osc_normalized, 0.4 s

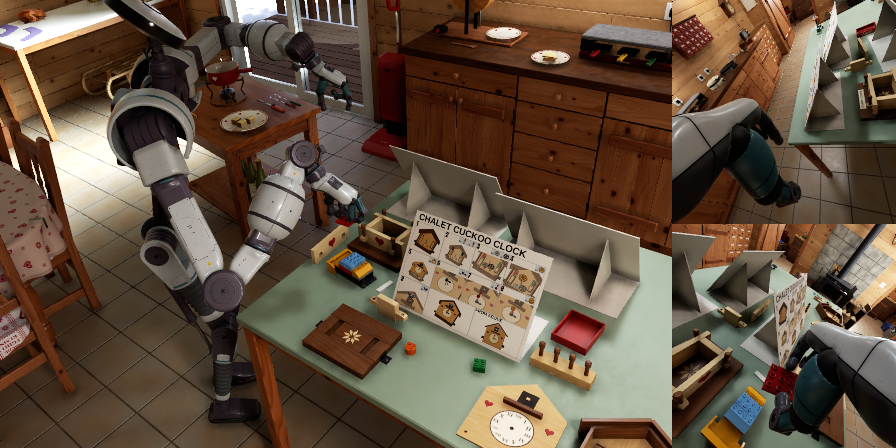R 542 -279 235, 5 5 -100, 77 -63 1, 25, tips 24 27 134, 25 88 136, 9 56 79. L 578 302 350, 0 -1 -100, -97 26 0, 46, tips 21 -12 153, 21 -104 154, 8 -54 93. Base. Camera 446 -1797 1295, 3 82 -58, 99 -10 -9

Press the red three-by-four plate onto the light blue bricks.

[0.040, 0.119, -0.482, 0.011, -0.025, -0.217, 0.84, 0.000, 0.000, 0.000, 0.000, 0.000, 0.000, 0.000, 0.000, 0.000, 0.000, 0.000, 0.000, 0.000, 0.000, 0.000, 0.22, 0.000, 0.000, 0.000, 0.000, 0.000, 0.000, 0.000, 0.000, 0.000, 0.000, 0.000, 0.000]
